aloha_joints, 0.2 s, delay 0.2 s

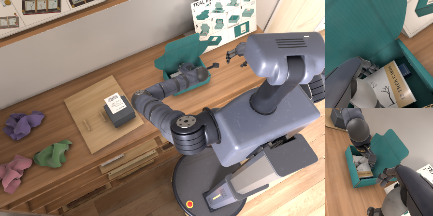R joints 27 80 -39 137 72 -41 4, 398 -199 192, 11 14 -98, 64 75 18, 55, tips 15 11 124, 23 81 125, 6 81 126, -10 40 67, -21 39 59. L joints 56 18 -90 100 14 -85 94, 506 -11 36, 9 -4 -100, -99 -10 -8, 96, tips 15 13 122, 21 -103 125, 4 -103 126, -13 -102 122, -27 -99 105. Torso joints 774. Base. Camera -151 394 1171, 41 -15 -90, -37 -93 -1
[0.979, 0.308, -1.574, 1.753, 0.251, -1.476, 1.645, 1.00, 0.015, 0.013, 0.122, 0.021, -0.103, 0.125, 0.004, -0.103, 0.126, -0.013, -0.102, 0.122, -0.027, -0.099, 0.105, 0.469, 1.392, -0.683, 2.384, 1.261, -0.723, 0.074, 0.57, 0.015, 0.011, 0.124, 0.023, 0.081, 0.125, 0.006, 0.081, 0.126, -0.010, 0.040, 0.067, -0.021, 0.039, 0.059, 0.774, 0.000, 0.000, 0.000]

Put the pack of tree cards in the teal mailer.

[1.010, 0.314, -1.547, 1.797, 0.290, -1.521, 1.627, 0.59, 0.015, -0.017, 0.127, 0.021, -0.086, 0.127, 0.004, -0.093, 0.125, -0.013, -0.097, 0.121, -0.028, -0.098, 0.106, 0.468, 1.392, -0.683, 2.384, 1.260, -0.722, 0.074, 0.57, 0.015, 0.012, 0.124, 0.023, 0.081, 0.125, 0.006, 0.081, 0.126, -0.010, 0.040, 0.066, -0.022, 0.039, 0.059, 0.774, 0.000, 0.000, 0.000]
